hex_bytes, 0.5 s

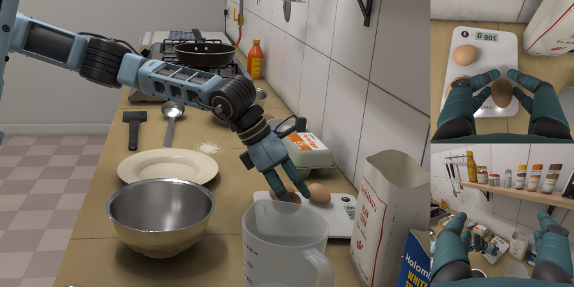R -6 -38 564, 77 11 63, 64 -5 -77, 112, tips 19 -66 131, 19 66 131, -19 66 131, -19 -66 131. L 163 400 756, 57 81 -12, -1 -14 -99, 11, tips 19 15 128, 19 -11 127, -19 -26 131, -19 25 131. Camera 474, 1 37 93, 100 -3 0

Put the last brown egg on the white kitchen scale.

8008008008008008000008008008008008008008008008008008008007A57E3885800800800E85800800800800800800800800800800800800
